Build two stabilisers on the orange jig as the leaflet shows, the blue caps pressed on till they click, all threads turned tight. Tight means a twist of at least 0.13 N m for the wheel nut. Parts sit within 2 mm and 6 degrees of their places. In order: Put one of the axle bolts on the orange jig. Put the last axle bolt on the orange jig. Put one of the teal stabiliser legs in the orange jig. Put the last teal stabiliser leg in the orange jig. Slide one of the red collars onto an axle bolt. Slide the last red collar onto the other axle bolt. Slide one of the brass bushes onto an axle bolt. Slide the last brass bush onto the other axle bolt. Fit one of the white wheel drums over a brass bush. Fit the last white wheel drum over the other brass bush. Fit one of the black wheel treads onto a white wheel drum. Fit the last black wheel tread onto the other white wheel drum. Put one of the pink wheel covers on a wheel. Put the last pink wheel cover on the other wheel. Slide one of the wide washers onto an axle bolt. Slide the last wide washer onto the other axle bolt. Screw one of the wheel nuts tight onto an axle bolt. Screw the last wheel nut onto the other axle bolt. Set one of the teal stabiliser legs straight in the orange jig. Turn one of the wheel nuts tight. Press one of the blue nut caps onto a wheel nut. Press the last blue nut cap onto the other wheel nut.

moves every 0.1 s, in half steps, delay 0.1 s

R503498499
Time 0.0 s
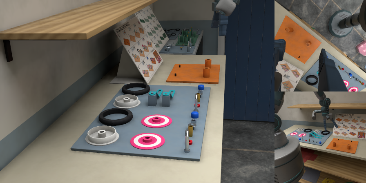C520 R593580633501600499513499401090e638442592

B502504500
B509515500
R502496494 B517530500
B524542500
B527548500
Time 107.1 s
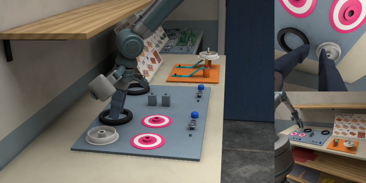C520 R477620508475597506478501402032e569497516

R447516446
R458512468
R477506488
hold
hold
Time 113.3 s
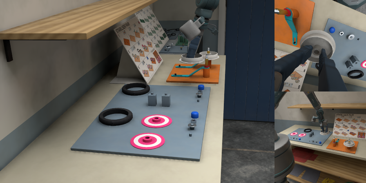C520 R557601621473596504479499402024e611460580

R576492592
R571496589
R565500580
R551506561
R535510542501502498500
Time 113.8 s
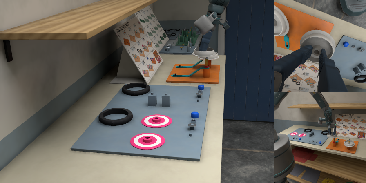C520 R574601644473596504479498402024e622462592

R520508517
hold
hold
R501496498
hold
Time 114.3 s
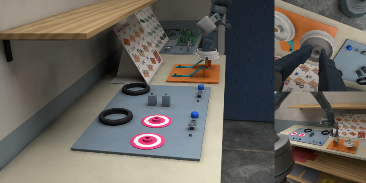C520 R577602647474597505478499402024e624464595

R501498498
hold
R502502497
R501506498
R501512498
R501518498
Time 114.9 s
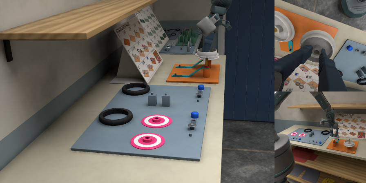C520 R577603648474596505478499402024e624465595

R502520497
R501514498
R502506497
R505502496
hold
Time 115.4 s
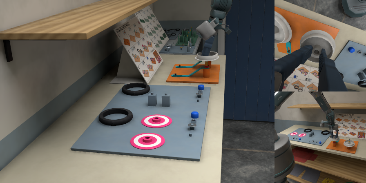C520 R576608648474596505478499402024e623467597

R507498500
R505498503
R500498504
R496498500
R497498493
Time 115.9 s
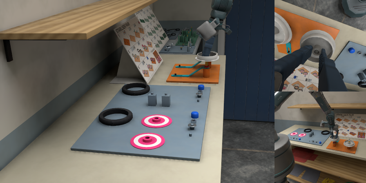C520 R577608648474596505478499402024e623468598

hold
R505500496
R506502499
hold
hold
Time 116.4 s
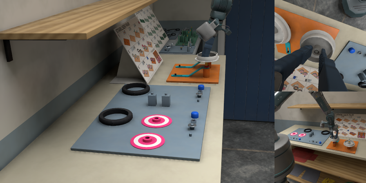C520 R577609647474596505478499402024e623468598

R503496499
hold
R503498499
R501512498
R501524498
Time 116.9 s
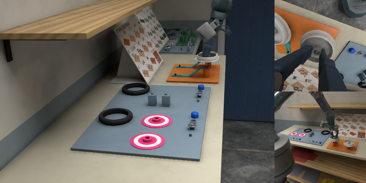C520 R577609648474596505478499402024e623468598

R502530497
R504526498
R503518499
R503508499
hold
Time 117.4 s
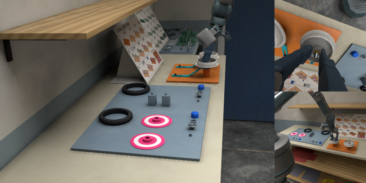C520 R577615647474597505478499402024e621473601

R502498497500500500510
R502498497500500500508
hold
R502498497
hold
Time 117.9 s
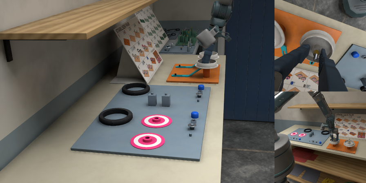C520 R577616647474597505478499402032e621473601

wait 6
R500496496
hold
hold
R503498499
hold
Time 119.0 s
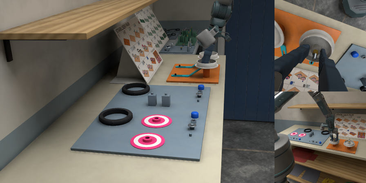C520 R576616647474597505478499402033e621473600

hold
R502484497
R500468496
R497442493500496500500
R489430488500490500497
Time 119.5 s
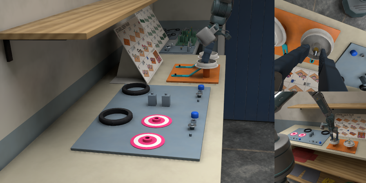C520 R576614647474597505478499402033e621471599

R459448471500470496500
R427482451498450492500
R407510442498438489500
R407518442500438488500
R409520441504438491500
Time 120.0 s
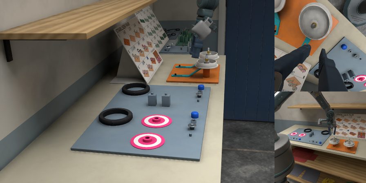C520 R561606638480598496513498401030e615469593

R410520440503438492500
R411522442504438493500
R413526444504438493500
R413526444506438494500
R412528445507438493500
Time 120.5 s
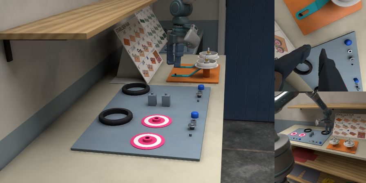C520 R541612625490599491558499419030e598479587

R412530445509440494500
R412532445509440497500
R418532450510444499500
R428532456510450499500
R449530469507464500500
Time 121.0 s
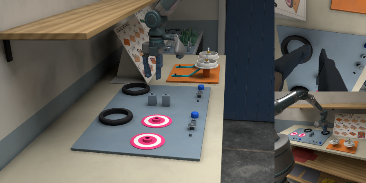C520 R517621610499600496593499464030e583494577

R466526478504476500500
R485514490
hold
R503496499499500502500
hold
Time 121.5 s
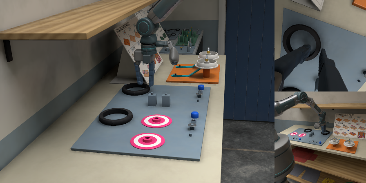C520 R510626607500600499598500478030e578503573

hold
hold
R503516499501500498500
R503532499
R501536498
R498520499500500500500
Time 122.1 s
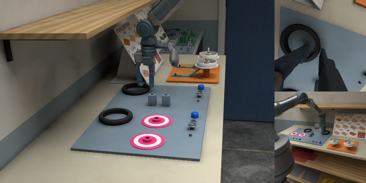C520 R510630607501600498598499478030e577506574

hold
R501500498
hold
R503498499500500500470
R503496499
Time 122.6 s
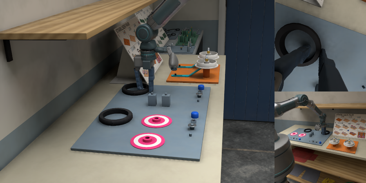C520 R510633607501600498598499478030e577509574

hold
hold
hold
hold
hold
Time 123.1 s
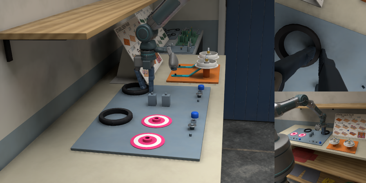C520 R510633607501600498598498478015e577509574

hold
R516476508500504500500
R534456522500508500500
R558440542500514500500
R578442555500520500500
R591446566500522500500
R594450568500524500500
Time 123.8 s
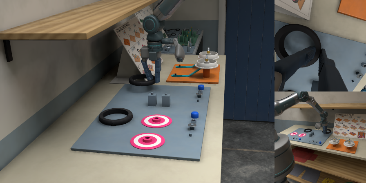C520 R520624615501600498595499470015e582497578

R594452568499524497500
R594454568499524497500
R596456569499524497500
R598460570501524498500
R596460572501524498500
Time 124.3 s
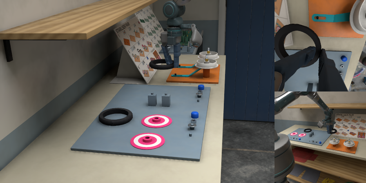C520 R543613632501600497587498451015e596484588

R596464572501524498500
R598466570499524497500
R598470570501524498500
R599474571501524498500
R599478571501524498500
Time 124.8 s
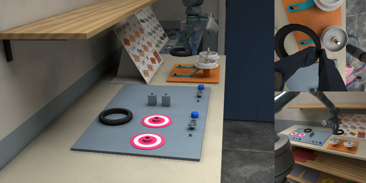C520 R564605649501600497576497435015e611477596

R600486574499526497500
R598498573501526498500
R591518566500522500500
R578532555500518500500
R553542536501512498500
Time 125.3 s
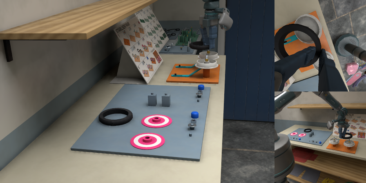C520 R590603669501600496559496419015e624478606

R529542518
R509526504503502499500
R504508498
hold
hold
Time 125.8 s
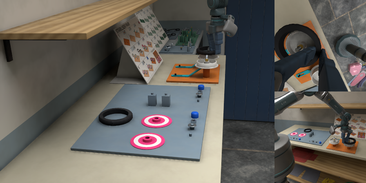C520 R597612675502600496554496416015e627485611

hold
R501504498
R500510500
R501516498
R501514498
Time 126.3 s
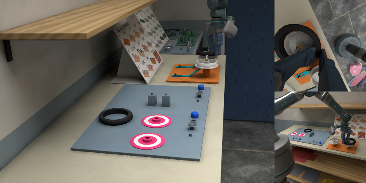C520 R597613675502600496554496416015e627486612

hold
R503500499500500500510
R504498498500500500509
hold
hold
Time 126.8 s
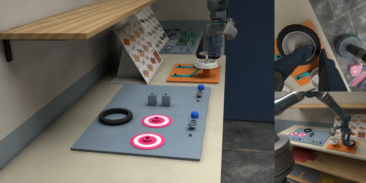C520 R597615675502600496554496416025e626487612

R502496497
hold
hold
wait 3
R502484497
R502468494
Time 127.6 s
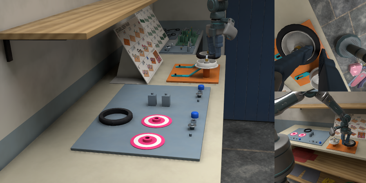C520 R597615674502600496554496416024e626487612

R490444479500498500500
R475434458500494500506
R455444430500488500500
R444466409500486500500
R436484399499484502500
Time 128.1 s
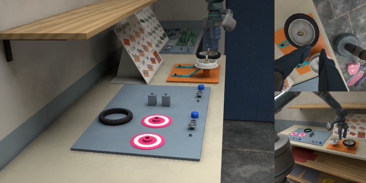C520 R591603664502600497558496419030e625476605

R435490398499484502500
R435494398499484502500
R435498398499484502500
R435502398499484502500
R435504398499484502500
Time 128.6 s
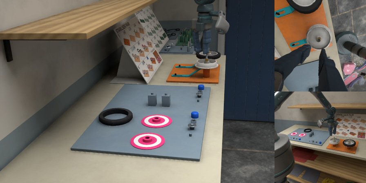C520 R574602639502600497569497427030e615468592

R435506398499486502500
R434506400499486502500
R434508400499484502500
R434510400499484502500
R434510400499484502500
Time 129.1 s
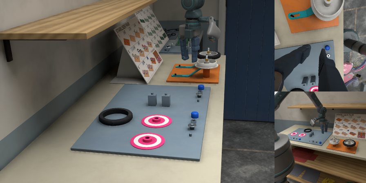C520 R559604617502600498577497436030e604465580

R435512401500484500500
R434512400499484502500
R434514400499484502500
R433514402499484502500
R433516402499484502500
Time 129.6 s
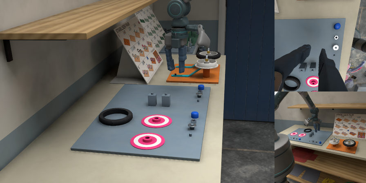C520 R541608590502600498586497449030e593468566

R431516403499484502500
R431516403499486502500
R431518403499486502500
R431520403499484502500
R429522407501484503500
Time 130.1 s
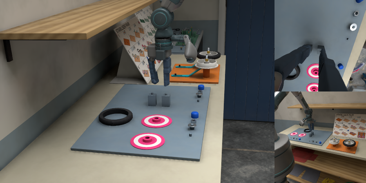C520 R523614566502600498592497460030e582475552

R429522407501484503500
R427524407499486502500
R426526412499486502500
R426528419499486502500
R430528431500488504500
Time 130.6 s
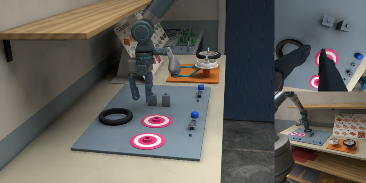C520 R505620543502600499596498473030e573487539

R443526451500492504500
R460522474499496502500
R478512490499498502500
hold
hold
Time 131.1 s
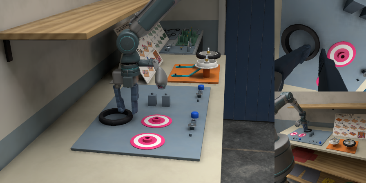C520 R493626534501600499598498478030e567501532

hold
hold
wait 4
R502516501
R499532502
R499536502
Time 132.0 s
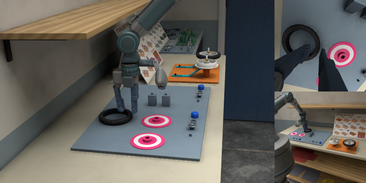C520 R493627534501600499598499478030e567502532

R496520500
R500506500
hold
hold
hold
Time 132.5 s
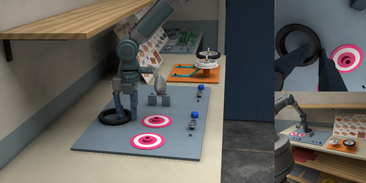C520 R492632535501600499598499478030e566507533

R501498498500500500470
hold
hold
hold
hold
hold
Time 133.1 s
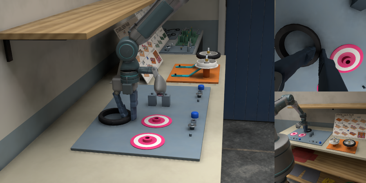C520 R492633535501600498598499478015e566507533

hold
hold
R512474508
R523452520500504500500
R542436542500510500500
R562440562501514498500
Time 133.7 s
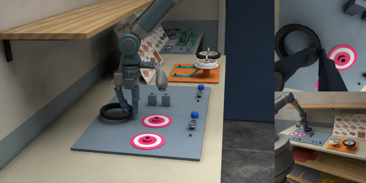C520 R495627537501600498597499476015e567502534

R574444577501516498500
R578450579499518497500
R579456580499518497500
R579460580501518498500
R581464581501518498500
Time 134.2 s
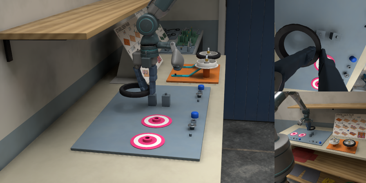C520 R511616554501600498593498464015e576482544

R583466582501518498500
R583468582501518498500
R583468582501518498500
R583470582501520498500
R582472584501520498500
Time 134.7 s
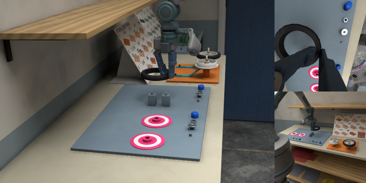C520 R532607577501600498586498448015e587469556

R582474584501520498500
R582476584501518498500
R583480585499518497500
R583482585501518498500
R583484585501520498500
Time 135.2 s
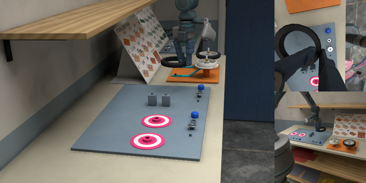C520 R550602597502600497577497436015e600462568

R584486583501520498500
R583490585500518500500
R583496585501518498500
R583504585501520498500
R583512582501520498500
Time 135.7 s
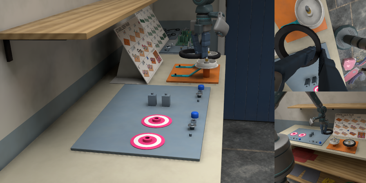C520 R573600621502600496564496423015e612460580

R575528575501516498500
R563538565501514498500
R542544542
R522540521503504499500
R509524504
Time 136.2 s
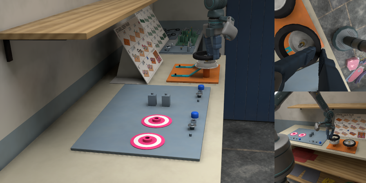C520 R587609637502600495554495416015e619466593

R504508498502502501500
hold
hold
hold
R501504498
R501510498
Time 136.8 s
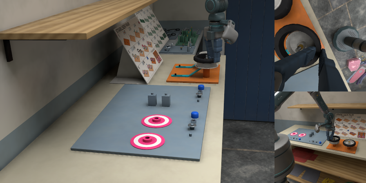C520 R588611637502600496553496415015e618468595

R503514499
R503514499
hold
R501502498500500500510
R502496497500500500509
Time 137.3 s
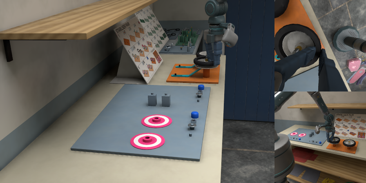C520 R588615637502600496553496416015e617471596

hold
hold
hold
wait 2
R502486497
R501472491
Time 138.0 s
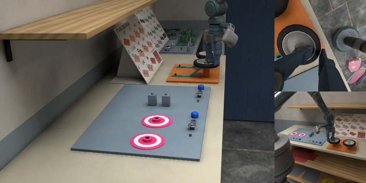C520 R588615637502600496553495416024e617471596

R489462474500504500500
R472460451498510499513
R452472426498514499500
R440484412498516499500
R434496403498518499500
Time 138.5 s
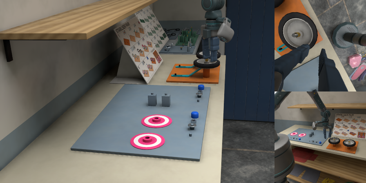C520 R583608628502600495548495413033e616464589

R434498403497520501500
R437502402497520501500
R437502402497520501500
R437504402496520502500
R437504402496520502500
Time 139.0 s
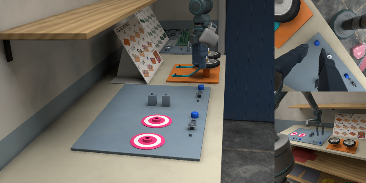C520 R567608604503600494533494406037e605463576

R437506402496520502500
R437506402497518501500
R436508404497518501500
R436508404496518502500
R436510404496520502500
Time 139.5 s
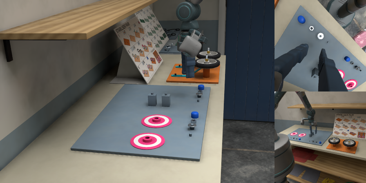C520 R549610578502600492515492401037e595464563

R437510402496520502500
R434512403496520502500
R436514404496518502500
R438516405497518501500
R436516404497518501500
